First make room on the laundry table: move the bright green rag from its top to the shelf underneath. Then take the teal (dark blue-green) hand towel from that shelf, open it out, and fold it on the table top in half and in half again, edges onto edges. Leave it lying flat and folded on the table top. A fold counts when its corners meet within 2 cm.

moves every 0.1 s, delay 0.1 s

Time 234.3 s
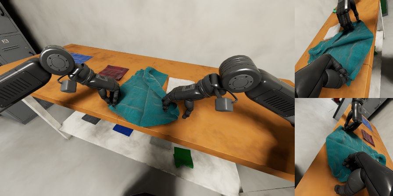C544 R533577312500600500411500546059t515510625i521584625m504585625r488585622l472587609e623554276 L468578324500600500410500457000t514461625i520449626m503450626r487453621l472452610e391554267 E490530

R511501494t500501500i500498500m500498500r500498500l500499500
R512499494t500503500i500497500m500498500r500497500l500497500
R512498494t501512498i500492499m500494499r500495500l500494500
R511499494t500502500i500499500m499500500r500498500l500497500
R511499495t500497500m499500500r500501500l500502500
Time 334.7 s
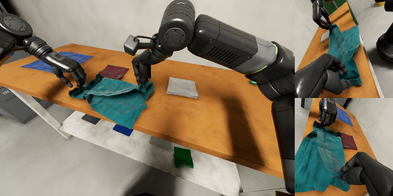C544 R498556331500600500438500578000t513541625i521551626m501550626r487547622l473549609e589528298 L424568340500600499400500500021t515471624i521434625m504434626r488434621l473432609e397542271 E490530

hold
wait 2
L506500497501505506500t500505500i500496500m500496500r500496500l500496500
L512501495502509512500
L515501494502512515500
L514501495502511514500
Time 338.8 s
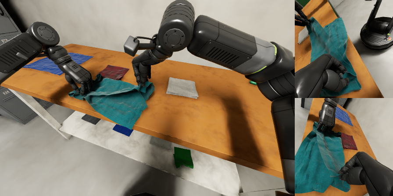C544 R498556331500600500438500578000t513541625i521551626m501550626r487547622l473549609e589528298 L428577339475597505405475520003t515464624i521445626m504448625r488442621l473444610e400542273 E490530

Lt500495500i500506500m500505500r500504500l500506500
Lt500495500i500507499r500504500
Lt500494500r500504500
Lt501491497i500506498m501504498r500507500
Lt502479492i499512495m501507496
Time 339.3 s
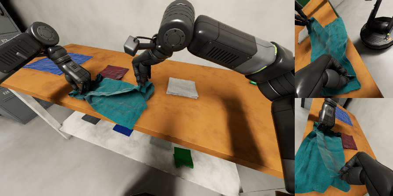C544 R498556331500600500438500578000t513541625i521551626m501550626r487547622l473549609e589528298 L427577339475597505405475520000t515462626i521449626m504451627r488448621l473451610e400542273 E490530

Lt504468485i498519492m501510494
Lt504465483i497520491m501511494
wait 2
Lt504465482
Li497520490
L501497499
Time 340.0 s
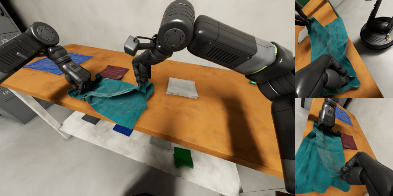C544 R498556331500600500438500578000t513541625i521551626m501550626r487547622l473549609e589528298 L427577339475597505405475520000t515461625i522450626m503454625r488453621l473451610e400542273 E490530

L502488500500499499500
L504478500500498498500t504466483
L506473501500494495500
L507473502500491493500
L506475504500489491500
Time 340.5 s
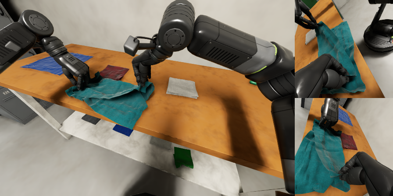C544 R498556331500600500438500578000t513541625i521551626m501550626r487547622l473549609e589528298 L429568339480598503403480514000t515460625i521449626m503454625r488453621l473451610e401539274 E490530

L506476504499488490500
L505480503499489491500
L504485501500491493500
L502491500
hold
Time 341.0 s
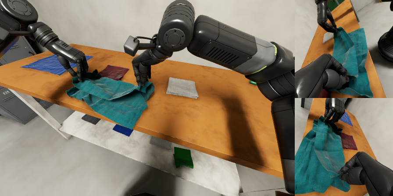C544 R498556331500600500438500578000t513541625i521551626m501550626r487547622l473549609e589528298 L432558341495600500400495496000t515460625i521449626m503454625r488453621l473451610e402537274 E490530

hold
L501499499
hold
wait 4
R505487496 L503486500501498499500
R510474493 L507472501501497497500e510484503
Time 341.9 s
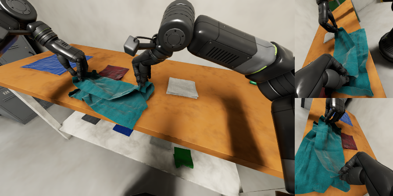C544 R498556331500600500438500578000t513541625i521551626m501550626r487547622l473549609e589528298 L432558341495600500400495496000t515460625i521449626m503454625r488453621l473451610e402537274 E490530

R514462490e507483491 L510461501502496496500e513478503
R516458488500501501500e507481489 L511456501502495496500e517476503
R517455488 L511453501502495496500
R516455488501500500500 L510452501502495496500
R515456487 L509454499503494496500
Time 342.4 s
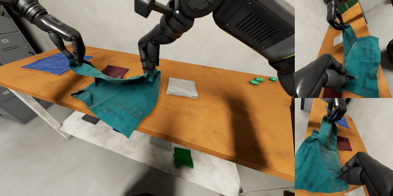C544 R505538326499600500438499579000t513541625i521551626m501550626r487547622l473549609e593520293 L437539343501600503401502488000t515460625i521449626m503454625r488453621l473451610e409526275 E490530

R513456485 L507454494504494496500
R510455481 L505453489504494497500
R508456479500501500500e496478488 L504453485505494498500
R507456479e495477487 L503453483505493498500
R507457479e493479488 L502454482505493498500
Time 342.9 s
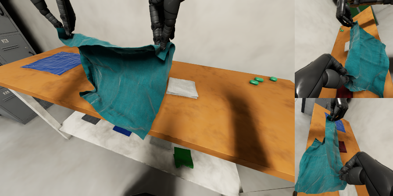C544 R511515318499600501439498579000t513541625i521551626m501550626r487547622l473549609e592509288 L441514340507599510403509478000t515460625i521449626m503454625r488453621l473451610e415513272 E490530

R507457479500500501500e492480488 L502455482505493498500
R507457480e490479487 L502456482505493498500
R507457480501500500500 L502455482505493499500
R507459480 L503458483504493499500
R506467483 L503466486503494499500
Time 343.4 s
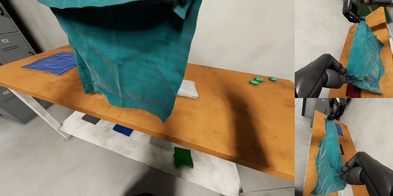C544 R515492308498600502439498579000t513541625i521551626m501550626r487547622l473549609e588498280 L442490332508598520407515467000t516459625i521449626m503454625r488453621l473451610e418500264 E490530

R505475488 L502474489503496499500e537476490
R503485493 L501484493e536482492
R502493496 L501493495501499500500e520491497
R500498498 Le506499499
hold
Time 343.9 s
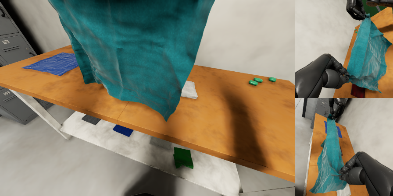C544 R517481303498600502439497579000t513541625i521551626m501550626r487547622l473549609e583492277 L442479328509597525409518462000t516459625i521449626m503454625r488453621l473451610e433490260 E490530

hold
hold
hold
hold
R501499498
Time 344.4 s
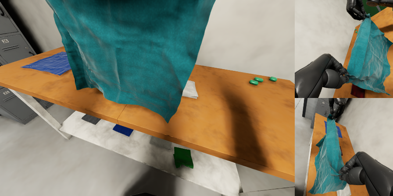C544 R517481303498600502439497579000t513541625i521551626m501550626r487547622l473549609e583492276 L442478327508597525410518461000t516459625i521449626m503454625r488453621l473451610e433490260 E490530

hold
hold
hold
hold
hold
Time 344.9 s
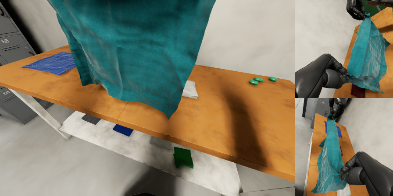C544 R517481303498600502439497579000t513541625i521551626m501550626r487547622l473549609e584492276 L442478327508597524409518461000t516459625i521449626m503454625r488453621l473451610e433490260 E490530

hold
hold
hold
hold
hold
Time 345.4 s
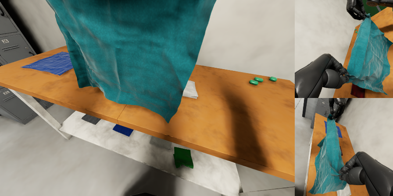C544 R517481303498600502439497579000t513541625i521551626m501550626r487547622l473549609e584492276 L442478327508597524409518461000t516459625i521449626m503454625r488453621l473451610e433490260 E490530

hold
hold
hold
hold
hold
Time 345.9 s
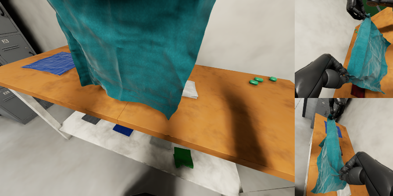C544 R517481303498600502439497579000t513541625i521551626m501550626r487547622l473549609e584492276 L442478327508597524409518461000t516459625i521449626m503454625r488453621l473451610e433490260 E490530

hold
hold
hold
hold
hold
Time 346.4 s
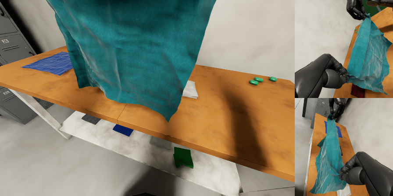C544 R517481303498600502439497579000t513541625i521551626m501550626r487547622l473549609e584492276 L442478327508597524409518461000t516459625i521449626m503454625r488453621l473451610e433490260 E490530

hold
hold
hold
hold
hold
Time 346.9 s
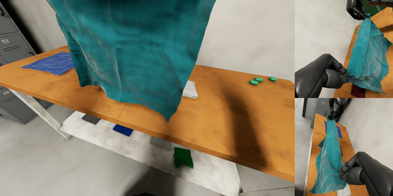C544 R517481303498600502439497579000t513541625i521551626m501550626r487547622l473549609e584492276 L442478327508597524409518461000t516459625i521449626m503454625r488453621l473451610e433490260 E490530

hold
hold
R499502497 L499501500e475509502
R499506496 L499506498e450520501
R497508496 L497509494500499500500e449522500
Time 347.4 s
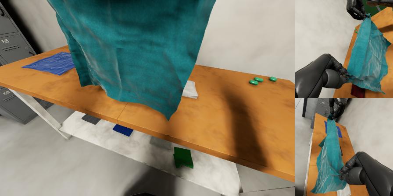C544 R517481302498600502439497579000t513541625i521551626m501550626r487547622l473549609e583492277 L442479328508597524409517461000t516459625i521449626m503454625r488453621l473451610e429491260 E490530

R497508495 L497510493e465518499
R499507494 L499508493e476513498
R501508494 L501509494500500499500e480512499
R500512497 L501513496
R501524503500501501500 L502525502
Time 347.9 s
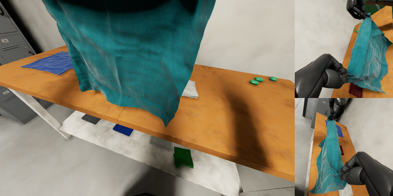C544 R516486300498600502439497579000t513541625i521551626m501550626r487547622l473549609e586494277 L442484325508597524410517461000t516459625i521449626m503454625r488453621l473451610e411500259 E490530

R503536510e520521510 L503537509499499500500
R506540517500500500500e521524510 L506540516499499499500
R509537522e518524510 L509537521
R511533527e516524510 L510533526501499498500
R512529530 L511530530502498498500
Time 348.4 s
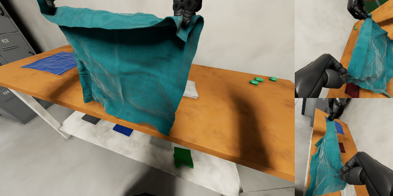C544 R518503307498600502439497579000t513541625i521551626m501550626r487547622l473549609e595504282 L444502332509597523410518459000t516459625i521449626m503454625r488453621l473451610e400513262 E490530

R512528531 L511529532503498497500
R511528532 L512529533503498497500
R511527532 L511528533502497497500
R512527533 L511528532502497497500
R512527532 L511527531503497497500e510514514
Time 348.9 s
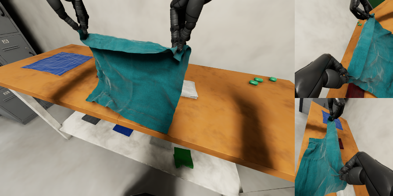C544 R523519324498600502439497579000t513541625i521551626m501550626r487547622l473549609e602517286 L450518349513595527413524457000t516459625i521449626m503454625r488453621l473451610e402523269 E490530

R512527531 L511527532503497497500e512513513
R511527532e507516502 L511528533504497496500
R511527533 L511527533504495496500
R511525533501501501500 L511526532505494496500
R512526532502502501500 L511526532506494495500
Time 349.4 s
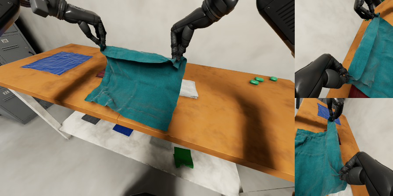C544 R530534342498600502439497579000t513541625i521551626m501550626r487547622l473549609e605525288 L456533367517593533418531453000t516459625i521449626m503454625r488453621l473451610e408530276 E490530

R512526532 L510527533506493495500
R511526532502501501500 L511526533506493495500
R511526532502501501500 L511526532506493495500
R511524530 L510524530506494495500
R509520525501501500500 L509521525505495495500
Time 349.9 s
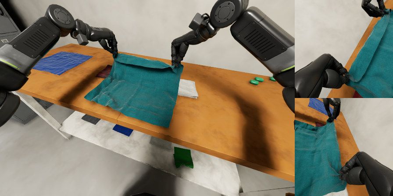C544 R536549360496600504441494581000t513541625i521551626m501550626r487547622l473549609e605534291 L462547386520588544427543447000t516459625i521449626m503454625r488453621l473451610e417540282 E490530

R506515518501501500500 L506515518503496497500
R503506508 L502506508502497498500
R500500501 L500500501
hold
R499498498501500500500
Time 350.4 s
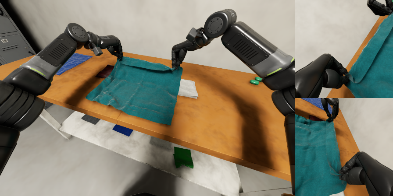C544 R539556368496600505442493581000t513541625i521551626m501550626r487547622l473549609e604538292 L465554395522584549433550445000t516459625i522449626m503454625r488453621l473451610e424545285 E490530

R500499499
hold
hold
hold
R498498499 L498498496
R497498499 L497498496
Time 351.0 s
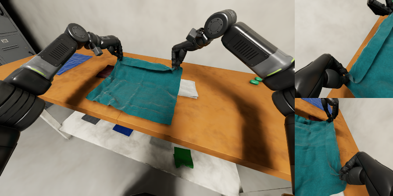C544 R539556368496600506442493581000t513541625i521551626m501550626r487547622l473549609e604538292 L465554395522584549433550445000t516459625i522449626m503454625r488453621l473451610e424545285 E490530

hold
hold
hold
R496497490e502497498 L495497486497504503500
R492496481e505496495 L491495474495507505500e483492493
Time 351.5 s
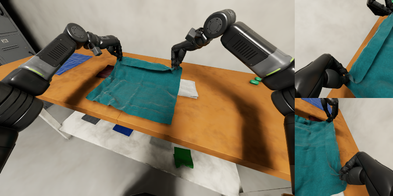C544 R538555368496600506442493581000t513541625i521551626m501550626r487547622l473549609e604538292 L465554394522584549433550445000t516459625i522449626m503454625r488453621l473451610e423545285 E490530

R490495475 L487493465493509506500
R489496474 L487494462492510507500
R489497475 L487497463492510506500
R489497475 L487500463493509505500
R489497475 L487504463495506504500
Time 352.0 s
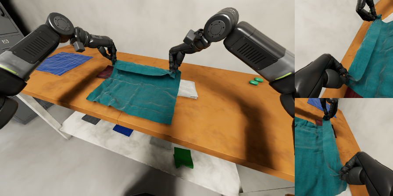C544 R534555358496600506442493581000t513541625i521551626m501550626r487547622l473549609e607537290 L459553378519591536420535452000t516459625i522449626m503454625r488453621l473451610e411542281 E490530

R489498476 L487508463497504502500e468506481
R490501476 L486512463498502501500
R490503476 L486514465
R490506474e505500496 L487516467498503502500
R489508471e505500496 L488516469496506503500
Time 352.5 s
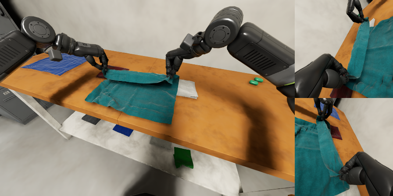C544 R528555345496600506442493581000t513541625i521551626m501550626r487547622l473549609e610537288 L452559359517594530416529455000t516459625i521449626m503454625r488453621l473451610e394546269 E490530

R489510470e503499497 L492514477493510505500
R489512470499500500500 L495511485492513507500
R490514472498499500500 L498510490491514508500
R491516474498498499500 L497509491491514508500
R491517475498498498500 L497509491491514508500
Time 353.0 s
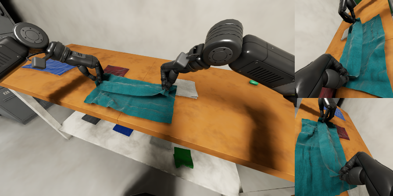C544 R523561330496600505442493581000t513541625i521551626m501550626r487547622l473549609e612537286 L448566348512598516406516469000t515459625i521449626m503454625r488453621l473451610e392547268 E490530

R491518477497497498500 L498509491492513508500
R493516481497497498500 L499507492493511507500
R495514486497498498500 L499505494494509506500
R498508491 L499502496497505503500
L499500498499502501500
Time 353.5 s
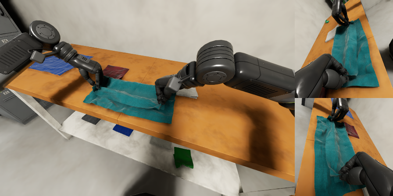C544 R519570320499600500438499578000t513541625i521551626m501550626r487547622l473549609e611539287 L446571344501600501401501489000t515459625i521449626m503454625r488453621l473451610e400545274 E490530

hold
hold
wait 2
R500499500 L501500500
hold
hold
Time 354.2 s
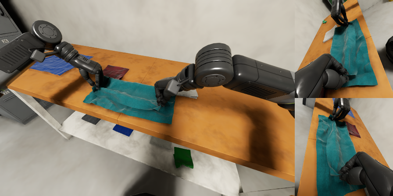C544 R519571319499600500438500578000t513541625i521551626m501550626r487547622l473549609e611539288 L446571344500600500400500491000t515459625i522449626m503454625r488453621l473451610e401545274 E490530

L501499499
R500499499
hold
hold
R500500495 L498500493
R499502492 L496501487
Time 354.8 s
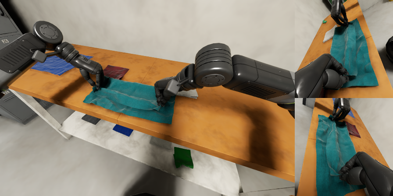C544 R519571319499600500438500578000t513541625i521551626m501550626r487547622l473549609e611539288 L446571344500600500400500491000t515459625i522449626m503454625r488453621l473451610e401545274 E490530

R499503490 L494502485e486501490
R499504490e500498499 L495502485
R499504490 L495503485
R499504491 L496504486
R499505492 L496505488
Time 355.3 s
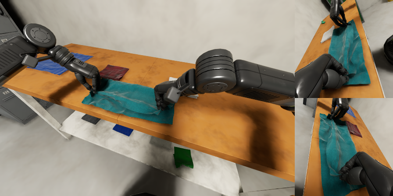C544 R518573315499600500438500578000t513541625i521551626m501550626r487547622l473549609e612538287 L444573337500600500400500491000t515459625i522449626m503454625r488453621l473451610e394546269 E490530

R499506494 L497506490
L498504494
hold
R500499499 L500499499
hold
R500497499 L500497499
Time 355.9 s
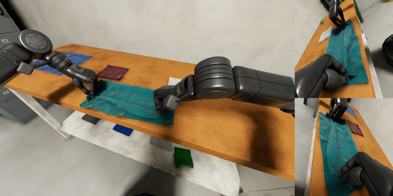C544 R518575312499600500438500578000t513541625i521551626m501550626r487547622l473549609e612539287 L443575333500600500400500491000t515459625i522449626m503454625r488453621l473451610e390548266 E490530

R500488501 L502489500
R500476504 L504479502
R502464509 L504468505
R503455514 L504459509
R505452519 L504454514e525472515
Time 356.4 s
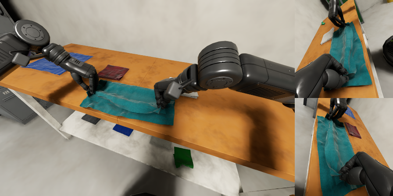C544 R518567315499600500438500578000t513541625i521551626m501550626r487547622l473549609e611536287 L444568334500600500400500491000t515459625i521449626m503454625r488453621l473451610e393544268 E490530

R506454524 L505454517
R507460528 L505456520
R507467528e490488503 L505461522
R506475523 L505470519
R504483514 L504480512
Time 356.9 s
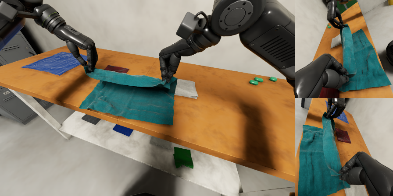C544 R521546328499600499438500578000t513541625i521551626m501550626r487547622l473549609e606529289 L446546345500600500400500491000t515459625i521449626m503454625r488453621l473451610e411529277 E490530

R501495501 L500494500
R497501490 L496503490
R494509480 L492512480
R492516474 L492517474
R493522473 L493522472
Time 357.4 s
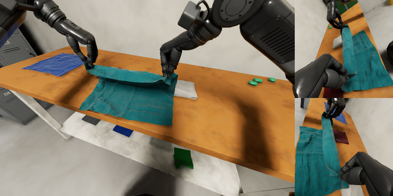C543 R521545328499600500438500578000t513541625i521551626m501550626r487547622l473549609e605529289 L446544345500600500400500491000t515459625i522449626m503454625r488453621l473451610e411529277 E490530

R494525474 L494525474
R494528477 L494528476e469521482
R495529480e505507499 L495529479e474519483
R496530483 L496530483e480519486
R497528485 L497529486e484517487
